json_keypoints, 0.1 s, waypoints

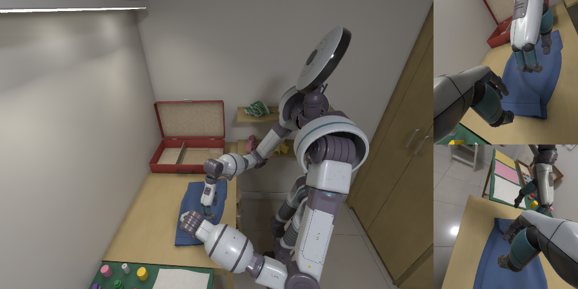R 484 94 111, -7 -15 -99, 43 88 -17, 43, tips 22 26 153, 30 89 154, 6 89 154. L 570 242 109, -1 1 -100, -61 79 1, 43, tips 21 -26 153, 30 -89 154, 6 -89 155. Base. Camera 337 835 1056, 11 -82 -56, -99 -9 -6
{"right": {"points": [492.6, 111.9, 229.8, 470.5, 66.1, 116.7, 497.7, 121.4, 106.2], "thumb": [21.5, 26.4, 152.7], "index": [29.9, 89.3, 154.2], "middle": [5.8, 89.4, 154.1]}, "left": {"points": [571.4, 241.5, 229.0, 551.3, 267.2, 109.3, 589.5, 217.4, 108.6], "thumb": [21.2, -26.0, 153.2], "index": [30.0, -89.3, 154.5], "middle": [5.5, -89.1, 154.7]}, "base": [0.0, 0.0, 0.000]}

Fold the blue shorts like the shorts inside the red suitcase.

{"right": {"points": [514.8, 193.2, 221.5, 506.1, 149.1, 105.8, 516.5, 210.7, 98.7], "thumb": [21.7, 26.2, 152.8], "middle": [5.8, 88.6, 154.3]}, "left": {"points": [612.8, 243.3, 218.4, 601.1, 266.2, 97.0, 626.0, 208.1, 100.2], "thumb": [21.1, -25.7, 153.2], "index": [29.9, -90.1, 154.2], "middle": [5.5, -90.0, 154.7]}}
